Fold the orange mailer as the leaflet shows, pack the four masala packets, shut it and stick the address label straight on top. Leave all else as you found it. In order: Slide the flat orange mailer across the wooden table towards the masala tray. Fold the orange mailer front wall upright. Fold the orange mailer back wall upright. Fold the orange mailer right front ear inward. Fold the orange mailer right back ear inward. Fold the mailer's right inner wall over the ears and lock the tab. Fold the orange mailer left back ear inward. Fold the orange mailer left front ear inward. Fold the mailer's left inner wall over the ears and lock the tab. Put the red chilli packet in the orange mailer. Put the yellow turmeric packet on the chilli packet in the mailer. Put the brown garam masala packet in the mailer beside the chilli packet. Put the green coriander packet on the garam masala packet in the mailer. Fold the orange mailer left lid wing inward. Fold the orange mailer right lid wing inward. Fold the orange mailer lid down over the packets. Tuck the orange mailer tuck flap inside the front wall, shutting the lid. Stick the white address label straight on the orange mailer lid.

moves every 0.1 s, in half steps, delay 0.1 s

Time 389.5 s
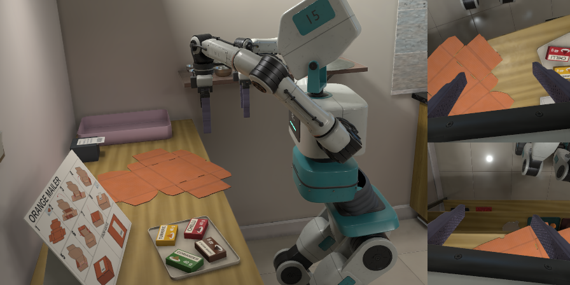C520 R525638723500600501502501400128e584584768 L487621631500600500502500400128e532568572

hold
R500496500 L500496500
R500486500e500486500 L500486500e500486500
R500474500e500472500 L500474500e500472500
R500464500e500462500 L500462500e500462500
R500454500e500458500 L500454500e501460502
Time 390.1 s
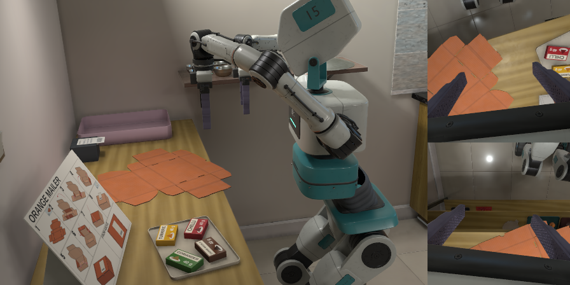C520 R525633723500600501502501400128e584579768 L487615631500600500502500400128e533562572

R500450500e500456497 L500450500e501458502
R500456500e500458500 L500456500e500460500
R500458500e500458500 L500458500e500458500
R500458500e500458500 L500460500e500458500
R500458500e500458500 L500460500e500460500
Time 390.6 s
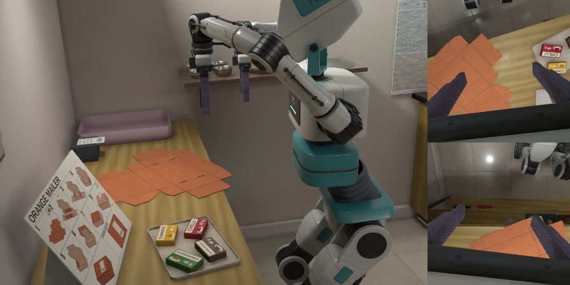C520 R525621723500600500502500400128e584569767 L487604631500600500502500400128e533553573

R500460500e500460500 L500460500e500460500
R500462500e500460500 L500460500e500460500
R500464500e500462500 L500462500e500460500
R500462500e500462500 L500462500e500462500
R500462500e500462500 L500462500e500462500
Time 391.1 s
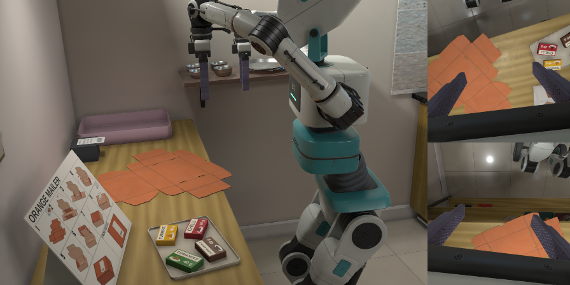C520 R525610723500600501502501400128e584558767 L487593631500600500502500400128e533542573

R500462500e500462500 L500462500e500462500
R500464500e500462500 L500464500e499462498
R500470500e500466503 L500472500e497462497
R500484500e498478504 L500484500e499472496
hold
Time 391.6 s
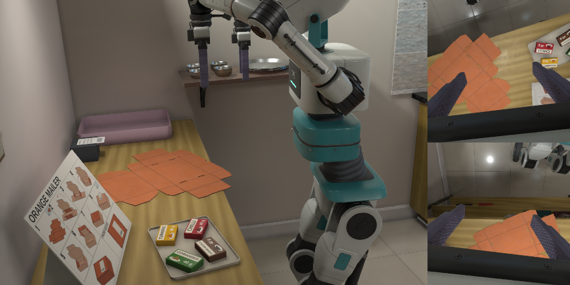C520 R525601723500600501502501400128e584547767 L487584631500600500502500400128e533531572

hold
hold
hold
hold
B500500499
B500500494
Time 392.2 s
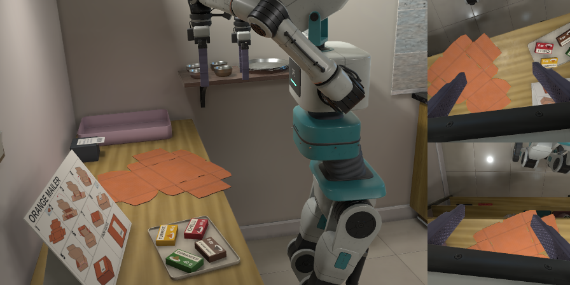C520 R525601724500600501502501400128e584546768 L487583631500600500502500400128e532530572

B500500487
B500500479
L500500503 B500500472
R501500502 B500500465
B500500459
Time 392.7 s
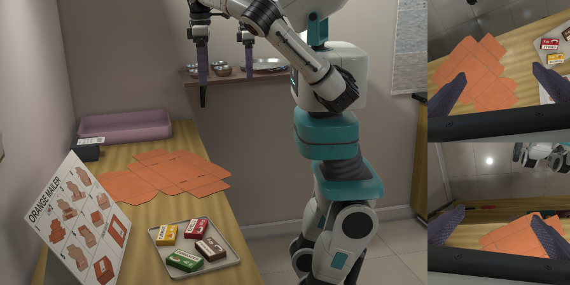C520 R531601729500600501494501400128e592546768 L487583639500600500495500400128e528530576

B500500453
B500500447
B500500441
L501500502 B500500436
B500500432
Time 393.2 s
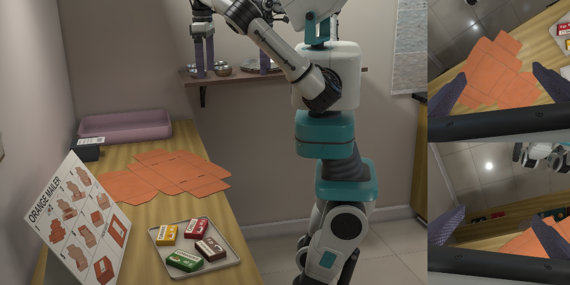C520 R553601741500600500472500404128e623547766 L489584664500600500472500404128e515530595

B500500428
R503498500 B500500425
L500498500 B500500422
B500500420
R500500500 B500500419
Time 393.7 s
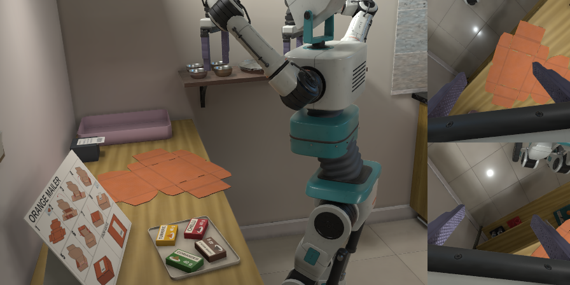C520 R584600750500600500445500416128e658547753 L501583695500600500446500416128e505530621

B500500418
L500500500 B500500418
B500500419
B500500420
B500500421
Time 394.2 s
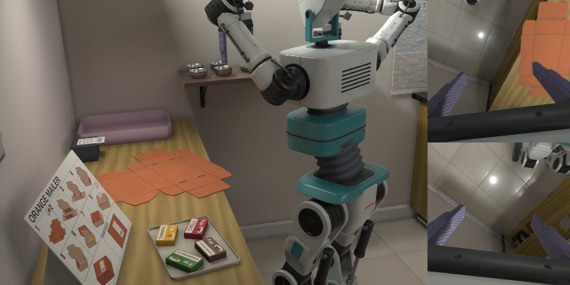C520 R619601749500600500422500438128e690547729 L523583722500600500422500437128e504530651

B500500424
B500500428
B500500431
B500500435
B500500440
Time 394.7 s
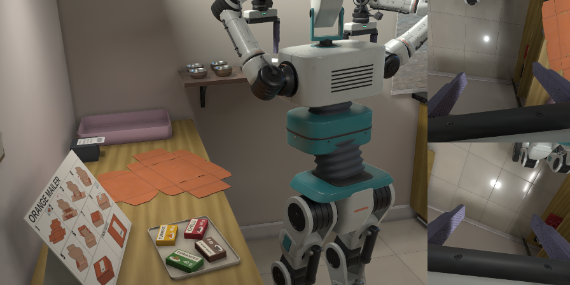C520 R648600738500600500408500461128e711547700 L548583739500600500408500461128e510530676

B500500446
B500500451
R498500501 B500500457
B500500464
L497500500 B500500471
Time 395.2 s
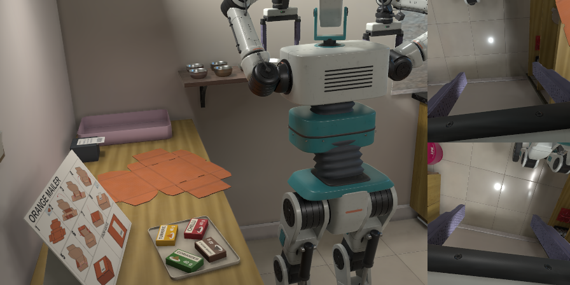C520 R665601728500600500402500479128e720547679 L567583746500600500402500478128e518530691

B500500478
B500500485
R498500501 B500500492
B504500497
B515500500
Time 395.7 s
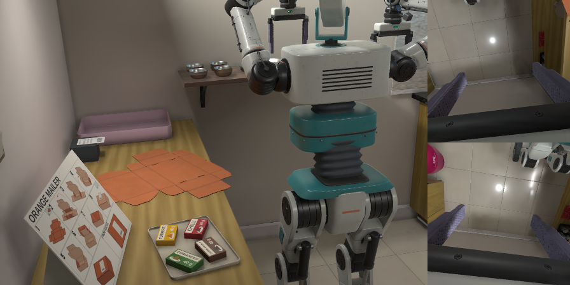C520 R669600725500600500401500484128e721547673 L572583748500600500401500483128e520530695

B530500501
L498504507 B543500501
B552500500
B555500500
B552500500
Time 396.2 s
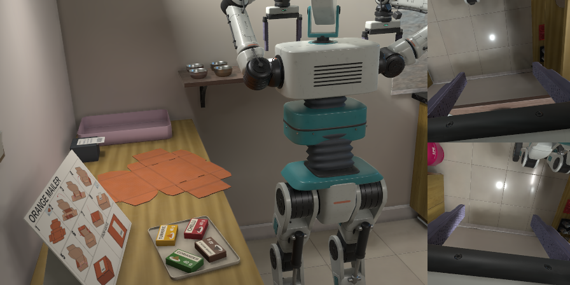C520 R665601748500600500401500484128e717547696 L567583772500600500401500483128e516530718

B544500500
B533500500
B518500500
B504500501
B498500506
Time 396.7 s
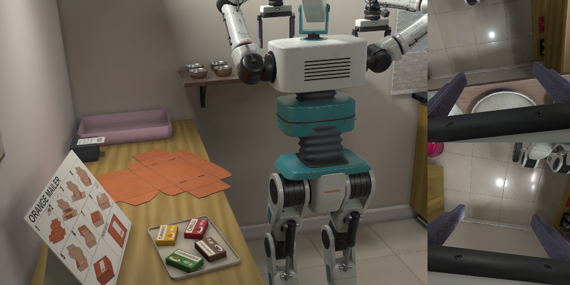C520 R662601764501600500401500483128e714546712 L565584787500600500401500483128e513530733

B498500513
B500500520
B500500526
R497500500 B500500533
B501500539
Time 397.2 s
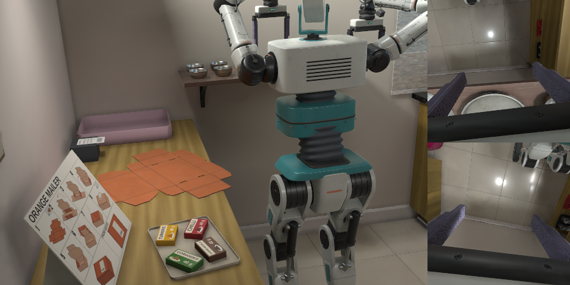C520 R655601769500600500403500475128e711546721 L556583783500600500403500475128e509530726

L499500498 B501500544
B500500550
B500500556
R500500500 L499498498 B500500560
R498500501 B500500564
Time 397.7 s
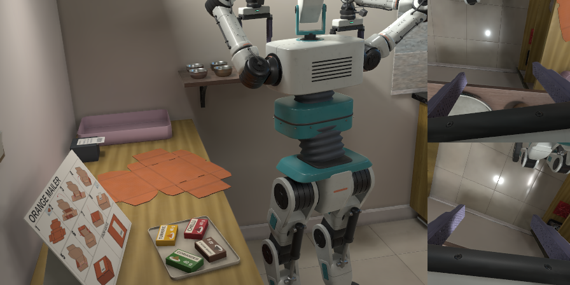C520 R635600780501600500410501456128e700546745 L535583774500600500410500456128e501530709

B500500569
B500500573
B500500575
L499500498 B500500577
B500500580
